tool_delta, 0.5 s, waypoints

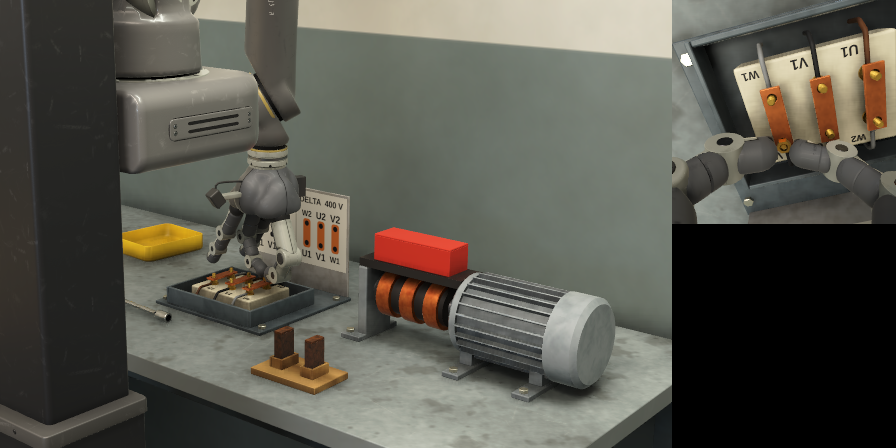R -102 520 1639, -2 100 3, -56 -3 83, 8, tips 0 -17 158, 30 116 165, 0 14 161, -30 117 163. Base. Camera 573, 0 26 97, 100 -1 0

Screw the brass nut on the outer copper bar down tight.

R500501501500504372501t500500500i500508493m500500500r500507494 B500500500
